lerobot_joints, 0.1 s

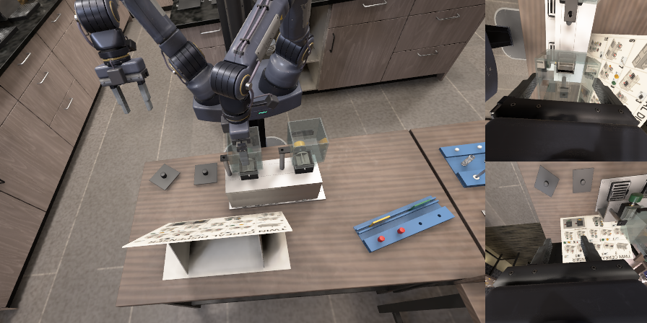R joints -27 -13 -20 107 -28 69 10, 377 -298 402, 34 0 -94, 0 100 0, 56. L joints -40 41 -11 79 -11 72 -55, 471 -17 291, 0 0 -100, 100 0 0, 108. Torso joints 572. Base. Camera 896 22 832, -56 -7 -83, 6 99 -13
{"right_j1.pos": -27.4, "right_j2.pos": -13.3, "right_j3.pos": -19.9, "right_j4.pos": 107.0, "right_j5.pos": -27.7, "right_j6.pos": 68.7, "right_j7.pos": 9.9, "right_grip.pos": 51, "left_j1.pos": -40.2, "left_j2.pos": 40.6, "left_j3.pos": -10.9, "left_j4.pos": 79.0, "left_j5.pos": -10.6, "left_j6.pos": 71.7, "left_j7.pos": -54.5, "left_grip.pos": 98, "t1.pos": 572.0, "forward.pos": 0.0, "left.pos": 0.0, "turn_left.pos": 0.0}

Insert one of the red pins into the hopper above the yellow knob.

{"right_j1.pos": -27.4, "right_j2.pos": -13.3, "right_j3.pos": -19.9, "right_j4.pos": 107.0, "right_j5.pos": -27.7, "right_j6.pos": 68.7, "right_j7.pos": 9.9, "right_grip.pos": 51, "left_j1.pos": -40.4, "left_j2.pos": 40.3, "left_j3.pos": -10.8, "left_j4.pos": 78.3, "left_j5.pos": -10.6, "left_j6.pos": 72.8, "left_j7.pos": -54.5, "left_grip.pos": 98, "t1.pos": 572.1, "forward.pos": 0.1, "left.pos": 0.0, "turn_left.pos": 0.0}
